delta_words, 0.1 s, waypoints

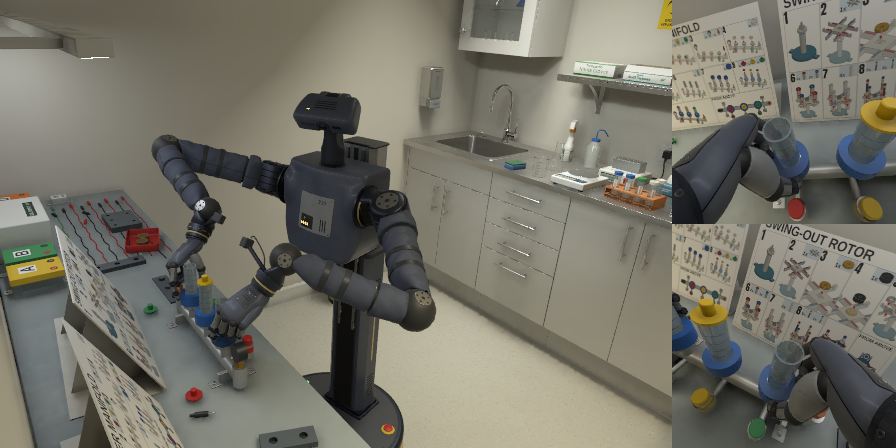R -348 687 1194, 26 91 -31, -77 0 -63, 32, tips 15 15 124, 15 80 125, 7 44 66, -9 40 58, -21 40 53. L -224 687 1020, -31 92 24, 60 -1 80, 33, tips 15 -14 124, 15 -79 125, 6 -44 70, -10 -40 62, -21 -40 56. Base. Camera 793, 1 38 93, 100 -4 0

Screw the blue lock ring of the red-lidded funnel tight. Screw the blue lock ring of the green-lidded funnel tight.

R right 5 up 1 away 1 cw 41 close 15t501516497i502481497m500501497r500501499l500500500 L left 3 near 2 tipaway 1 cw 40 tipleft 1 close 15t500483497i502519497m500500495r500499495l500499497 B500500500
